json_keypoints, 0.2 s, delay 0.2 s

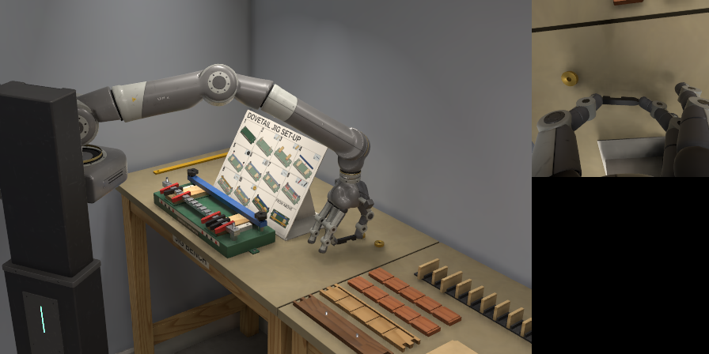R 373 -667 47, 0 0 -100, -76 65 0, 61, tips 0 -42 176, 30 98 175, 0 42 178, -30 98 175. Base. Camera -1443 -1157 1053, 85 35 -40, 38 -92 0
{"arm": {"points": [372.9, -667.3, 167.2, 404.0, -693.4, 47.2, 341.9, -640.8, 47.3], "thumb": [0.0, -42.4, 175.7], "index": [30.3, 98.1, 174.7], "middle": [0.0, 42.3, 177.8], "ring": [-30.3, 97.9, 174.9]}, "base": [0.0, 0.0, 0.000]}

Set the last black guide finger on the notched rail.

{"arm": {"points": [360.9, -632.3, 192.4, 386.6, -653.5, 72.4, 335.4, -611.0, 72.4], "thumb": [0.0, -35.4, 174.7], "index": [30.3, 95.2, 176.2], "middle": [0.0, 32.5, 176.1], "ring": [-30.3, 94.9, 175.9]}}
